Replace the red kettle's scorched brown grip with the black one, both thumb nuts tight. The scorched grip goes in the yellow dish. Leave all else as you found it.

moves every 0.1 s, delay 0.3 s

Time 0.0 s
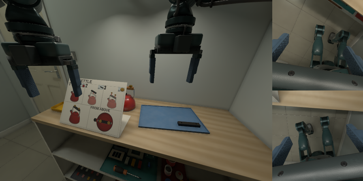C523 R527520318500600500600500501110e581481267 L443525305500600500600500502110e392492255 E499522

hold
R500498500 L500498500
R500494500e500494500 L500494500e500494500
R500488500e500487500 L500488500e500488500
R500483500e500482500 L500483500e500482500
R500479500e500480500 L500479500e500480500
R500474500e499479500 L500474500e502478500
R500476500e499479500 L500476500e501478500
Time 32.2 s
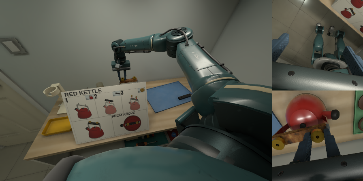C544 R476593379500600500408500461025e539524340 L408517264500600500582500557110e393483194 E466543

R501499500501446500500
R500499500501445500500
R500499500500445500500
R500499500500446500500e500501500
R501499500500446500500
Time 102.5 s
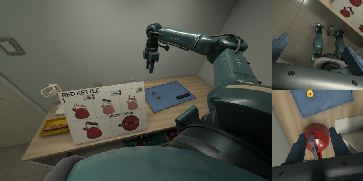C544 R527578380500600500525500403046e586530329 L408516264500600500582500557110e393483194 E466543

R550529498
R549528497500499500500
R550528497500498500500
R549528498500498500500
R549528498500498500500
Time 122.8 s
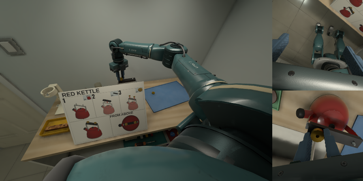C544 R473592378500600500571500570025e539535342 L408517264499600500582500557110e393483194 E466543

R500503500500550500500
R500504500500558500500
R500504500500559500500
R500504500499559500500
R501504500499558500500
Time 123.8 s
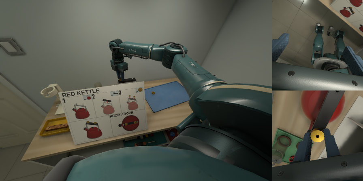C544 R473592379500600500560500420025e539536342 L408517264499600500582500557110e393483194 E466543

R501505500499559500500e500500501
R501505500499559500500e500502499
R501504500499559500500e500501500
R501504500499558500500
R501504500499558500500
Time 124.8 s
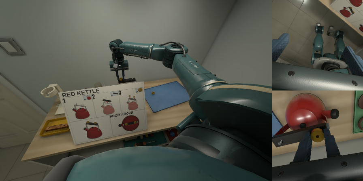C544 R473593379500600501400500503025e539536342 L408517264499600500582500557110e393483194 E466543

R500504500499560500500
R500504500499559501500e500498500
R500504500499554501510
R500503500499531500500
R500502500500503500500
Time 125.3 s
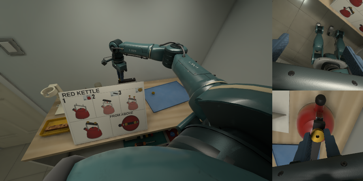C544 R473593379500600501460499591025e539535342 L408517264499600500582500557110e393483194 E466543

R500500500500474500500
R500499500500452500500
R500500500500442500500
R500500500501442500500
R500500500501442500500
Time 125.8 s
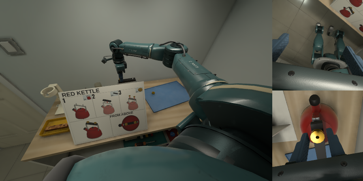C544 R473593378500600500449500586035e539535342 L408516264499600500582500557110e393483194 E466543

R500500500500441500500
R500500500500441500500
R500500500501442500500
R500500500501442500500
R500500500500442500500
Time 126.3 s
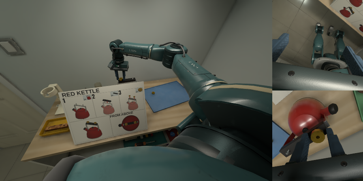C544 R473593378500600500400500492035e539536342 L408516264499600500582500557110e393483194 E466543

R500500500500441500500
R500500500500442500500
R500500500500441500500e499497499
R500500500501442500500
R500500500501441500500
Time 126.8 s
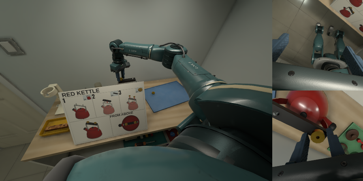C544 R473593378500600500464500407035e539536342 L408516264499600500582500557110e393483194 E466543

R500500500500442500500
R500500500500441500500
R500500500500442500500
R500500500500442500500
R500500500500442500500
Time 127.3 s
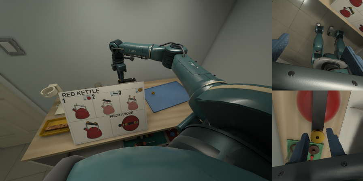C544 R473593378500600500569500427035e539536342 L408517264499600500582500557110e393483194 E466543

R500501500501441500500
R500501500501442500500
R500500500500442500500
R500500500500446500486
R500500500500469500500
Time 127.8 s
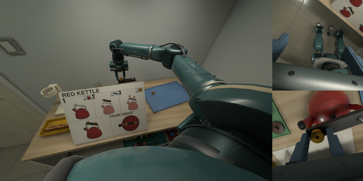C544 R473594378500600501595500530035e539537342 L408517264499600500582500557110e393483194 E466543

R500500500500494500500
hold
hold
R500500500500501500494
hold
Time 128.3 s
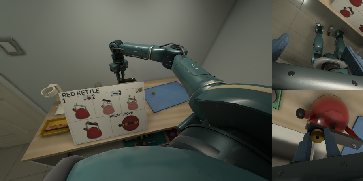C544 R473594378500600500571500571025e539537342 L408517264499600500582500557110e393483194 E466543

hold
R500500500500525500500
R500500500500550500500e499496500 Le500500501
R500500500499558500500
R500500500499558500500
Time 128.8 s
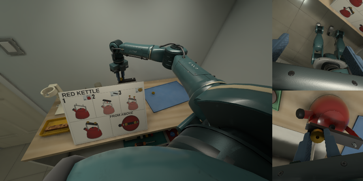C544 R473594378500600500581500559025e539537342 L408517264499600500582500557110e393483194 E466543

R500500500499558500500
R500500500500559500500
R501500500500559500500
R501500500499558500500
R501500500499558500500
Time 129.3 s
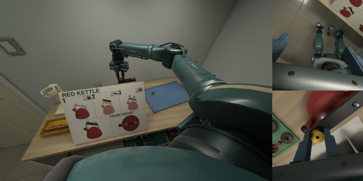C544 R473594378500600500588500453025e539536342 L408517264499600500582500557110e393483194 E466543

R500500500500559500500
R500500500500559500500
R500500500499559500500
R501500500499558500500e500497500 Le500500501
R500500500499559500500
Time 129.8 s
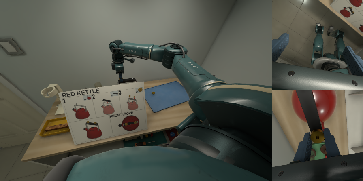C544 R473594378500600500496500400025e539537342 L408517264499600500582500557110e393483194 E466543

R500500500499559500500
R500500500499558500500
R500500500500559500500
R500500500500559500500
R500500500499558501500
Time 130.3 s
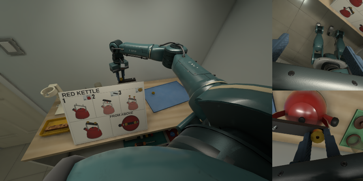C544 R473594378500600500409500459025e539536342 L408517264499600500582500557110e393483194 E466543

R500500500500559501500
R500500500500559500500
R500500500499558500500e500496499
R500500500499559500500
R500500500500554500510
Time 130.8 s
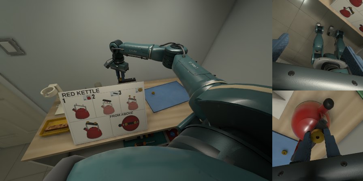C544 R473594378500600500424500565025e539536342 L408517264499600500582500557110e393483194 E466543

R500500500500530500500
R500500500500503500500
R500500500500474500500
R500500499500452500500
R500500500500443500500
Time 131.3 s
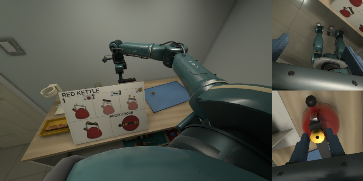C544 R473594378500600501483499598035e539535342 L408516264499600500582500557110e393483194 E466543

R500500500500441500500
R500500500500441500500
R500500500501442500500
R500500500501441500500
R500500500500441500500
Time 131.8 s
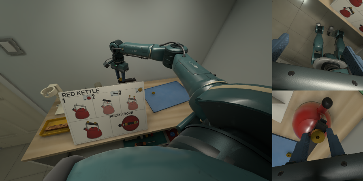C544 R473594378500600500407500536035e539536342 L408517264499600500582500557110e393483194 E466543

R500500500500442500500
R500500500501442500500
R500500500501442500500
R500500500500442500500
R500500500500441500500
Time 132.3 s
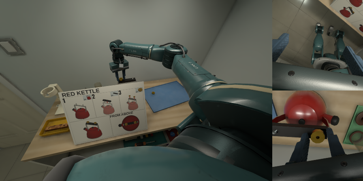C544 R473594378500600500428500431035e539536342 L408517264499600500582500557110e393483194 E466543

R500500500501442500500e500498501
R500500500501442500500
R500500500500442500500
R500500500500442500500
R500500500500442500500
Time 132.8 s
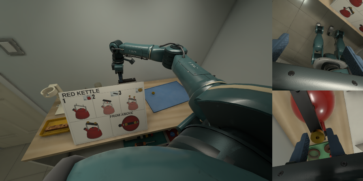C544 R473594378500600500530500405035e539537342 L408517264499600500582500557110e393483194 E466543

R500500500500441500500
R500500500500442500500
R500500500501441500500
R500500500501441500500
R500500500500441500500
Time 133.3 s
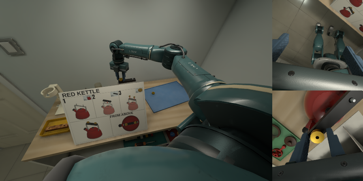C544 R473594378500600500599500486035e539537342 L408517264499600500582500557110e393483194 E466543

R500500500500446500486
R500500500500470500500
R500500500500494500500
hold
hold
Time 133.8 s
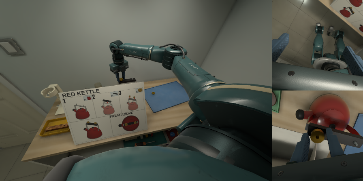C544 R473594378500600500570500572026e539538342 L408517264499600500582500557110e393483194 E466543

R500500500500501500494
hold
hold
R500500500500525500500
R500500500500550500500e499496500 Le501500500
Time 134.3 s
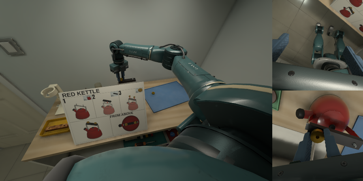C544 R473594378500600500571500570025e539538342 L408517264499600500582500557110e393483194 E466543

R500500500500557500500
R500500500500558500500
R500500500499558500500
R500500500499558500500
R500500500499559500500
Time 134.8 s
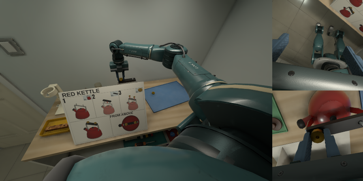C544 R473594378500600500600500496025e539536342 L408517264500600500582500557110e393483194 E466543

R500500500500559500500
R500500500500559500500
R501500500499558500500
R501500500499558500500
R500500500499559500500
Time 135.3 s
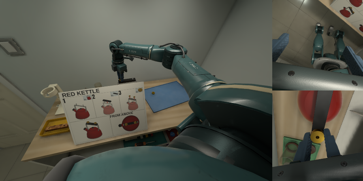C544 R473594378500600500540500408025e539537342 L408517264499600500582500557110e393483194 E466543

R500500500499558500500e500496500 Le501500500
R500500500499558500500
R500500500499559500500
R500500500499559500500
R500500500499559500500
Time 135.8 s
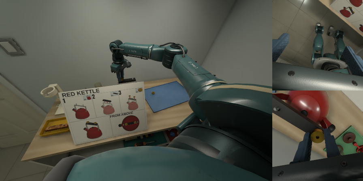C544 R473594378500600500435500424025e539536342 L408517264500600500582500557110e394483194 E466543

R500500500500558500500
R500500500500558500500
R500500500500559500500
R500500500500558501500
R500500500500559501500
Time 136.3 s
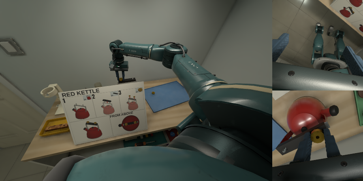C544 R473594378500600500404500526025e539536342 L408517264499600500582500557110e394483194 E466543

R500500500499559500500
R500500500499554500510
R500500500500530500500e501496499
R500500500500502500500
R500499500500473500500
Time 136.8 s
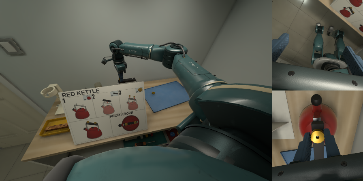C544 R473594378500600500479500598025e539536342 L408517264499600500582500557110e394483194 E466543

R500500500500452500500
R500501499500443500500
R500500500500442500500
R500500500500442500500
R500500500501442500500
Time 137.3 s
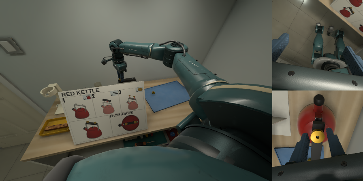C544 R473593378500600500431500572035e539535342 L408516264499600500582500557110e394482194 E466543

R500500500501442500500
R500500500500441500500
R500500500500442500500
R500500500501441500500
R500500500501441500500e500497500
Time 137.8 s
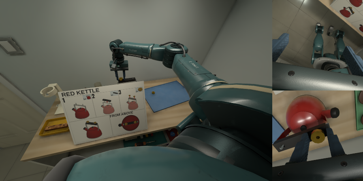C544 R473593378500600500405500470035e539536342 L408516264499600500582500557110e394482194 E466543

R500500500500442500500
R500500500500441500500
R500500500500441500500
R500500500500442500500
R500500500501442500500
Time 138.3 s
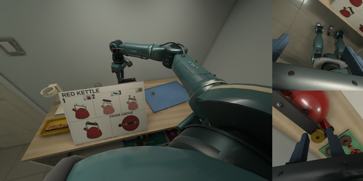C544 R473594378500600500486500401035e539536342 L408517264499600500582501557110e394483194 E466543

R500500500501442500500
R500500500500441500500
R500500500500441500500
R500500500500442500500
R500500500500442500500
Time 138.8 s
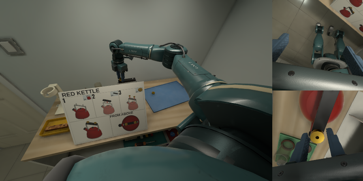C544 R473594378500600500583500445035e539536342 L408516264499600500582500557110e394483194 E466543

R500500500501442500500
R500500500501442500500
R500500500500446500486
R500500500500469500500
R500500500500493500500
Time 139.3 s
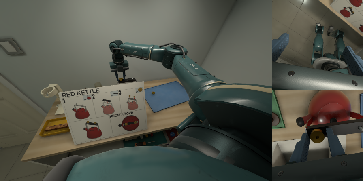C544 R473594378500600500586500551035e539537342 L408516264499600500582500557110e394483194 E466543

hold
R500500500500502500500
R500500500500501500494
hold
R500500500500504500500e499496500 Le500500499
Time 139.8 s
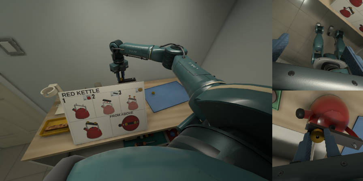C544 R473594378500600500571500571025e539537342 L408516264499600500582500557110e394483194 E466543

R500500500500525500500
R500500500500547500500
R500500500500556500500
R500500500499558500500
R500500500499559500500
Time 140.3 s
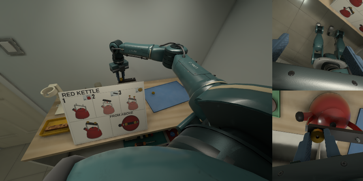C544 R473594378500600500592500539025e539536342 L408516264499600500582500557110e394482194 E466543

R500500500499559500500
R501500500500558500500
R501500500500558500500
R501500500499558500500
R500500500499559500500
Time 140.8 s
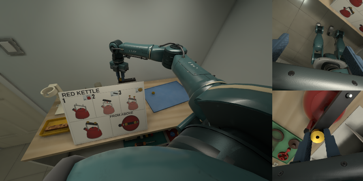C544 R473594378500600500575500434025e539536342 L408516264499600500582500557110e394482194 E466543

R500500500500558500500e501497500
R501500500500558500500
R501500500499559500500
R501500500499559500500
R500500499499559500500
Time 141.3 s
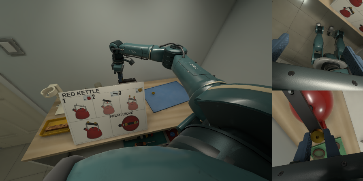C544 R473595378500600500475500403025e539537342 L408517264499600500582501557110e394483194 E466543

R500500499499559500500
R500500499499558500500
R500500500499558500500e500497500 Le501500500
R500500500499558500500
R500500500499559500500
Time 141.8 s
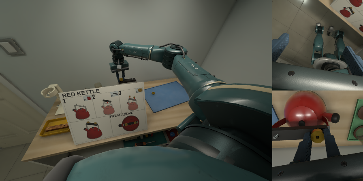C544 R473595378500600500402500482025e539537342 L408517264499600500582500557110e393483194 E466543

R500500500500558501500
R500500500500559500500
R500500500500559500500
R500500500500554500510
R500500500500531500500
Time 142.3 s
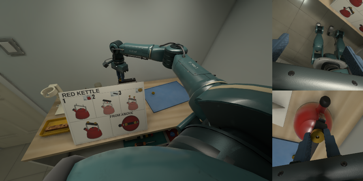C544 R473594378500600500440500580025e539536342 L408517264499600500582500557110e394482194 E466543

R500500500500503500500
R500500500500475500500
R500500500500455500500
R500501500500448500500
R500501500500446500500
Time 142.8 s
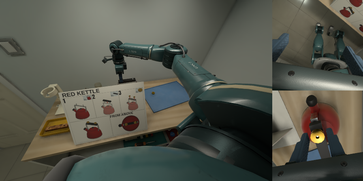C544 R473594378500600501469500595035e539536342 L408517264499600500582500557110e394482194 E466543

R500500500500446500500
R500499500500447500500
R500500500501446500500e500497500 Le501500500
R500500500501446500500
R500499500500447500500
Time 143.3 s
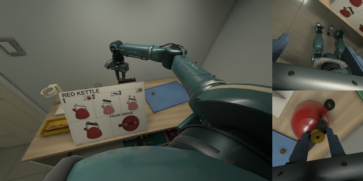C544 R473594378500600500403500525035e539537342 L408517264499600500582500557110e394482194 E466543

R500500500500446500500
R500501500500446500500
R500500500500446500500
R500500500500447500500
R500500500500446500500
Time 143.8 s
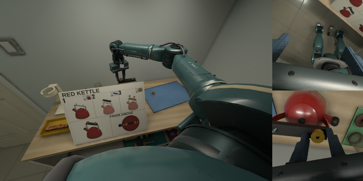C544 R473594378500600500430500429035e539536342 L408517264499600500582500557110e394482194 E466543

R500500500501446500500
R500500500501447500500
R500500500500446500500
R500500500500447500500
R500500500500446500500
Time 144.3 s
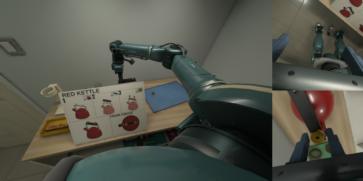C544 R473594378501600500525500403035e539537342 L408517264499600500582500557110e394482194 E466543

R500500500500446500500
R500500500500447500500
R500500500500447500500
R500500500500446500500e500497500
R500500500500450500465 Le498503501
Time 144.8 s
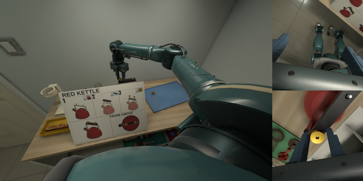C544 R473594378500600500596500471035e539537342 L408517264499600500582500557110e394482194 E466543

R500500500501472500500
R500500500500495500500
R500499500500502500500
hold
hold
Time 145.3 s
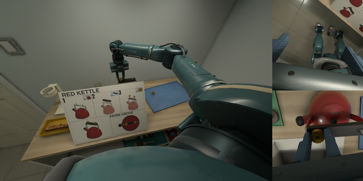C544 R473594378500600500594500535025e539537342 L408516264500600500582500557110e393483194 E466543

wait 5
R500499500500523500500
R500500500500546500500
R500500500500553500500
R500501500499553500500
R500501500499553500500e500498501
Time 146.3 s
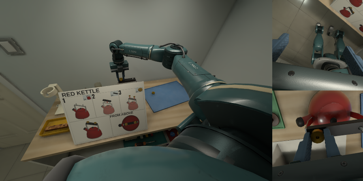C544 R473594378500600500599500510025e539537341 L408516264499600500582500557110e393483194 E466543

R500502500500553500500
R500503500500553500500
R500503500500553500500
R501504500499554500500
R501504500499554500500
